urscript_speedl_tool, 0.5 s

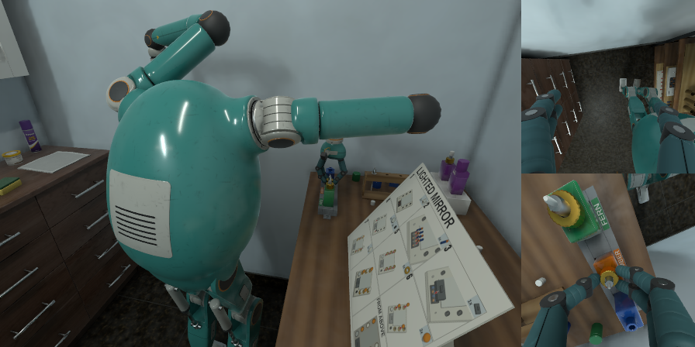R 245 483 910, 0 100 -1, -81 0 58, 20, tips 0 -19 146, 12 18 146, -12 17 147. L -375 240 1103, 0 100 0, 91 0 -42, 126, tips 0 75 145, 12 -74 147, -12 -74 147. Base. Camera 559, -1 45 90, 100 3 0

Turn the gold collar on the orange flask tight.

speedl(in_tool([0.000, 0.000, 0.000, 0.00, 0.00, 0.00]), a=5) # right
rq_move(251) # right
set_thumb([0.000, 0.028, -0.011]) # right
set_index([0.000, -0.017, -0.006]) # right
set_middle([0.000, -0.018, -0.007]) # right
speedl(in_tool([0.000, 0.000, 0.000, 0.00, 0.00, 0.00]), a=5) # left
rq_move(0) # left
set_thumb([0.000, 0.000, 0.000]) # left
set_index([0.000, 0.000, 0.000]) # left
set_middle([0.000, 0.000, 0.000]) # left
set_base([0.000, 0.000, 0.000])
